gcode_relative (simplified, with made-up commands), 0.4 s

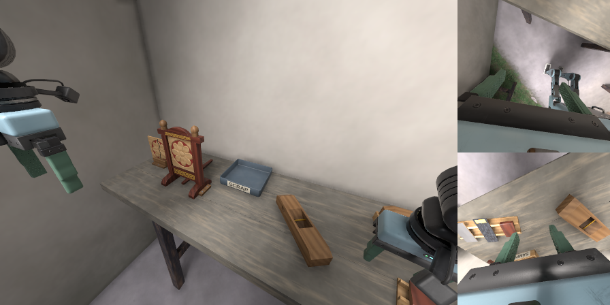R 491 -200 135, 23 -6 -97, 27 96 0, 62. L 317 417 297, 0 0 -100, 0 -100 0, 110. Base. Camera 223 34 463, 83 33 -45, 37 -93 0

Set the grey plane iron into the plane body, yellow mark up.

T1 G91 G1 X-23.4 Y-87.1 Z-34.5 A-1.0 B-3.9 C-4.6 S61.9
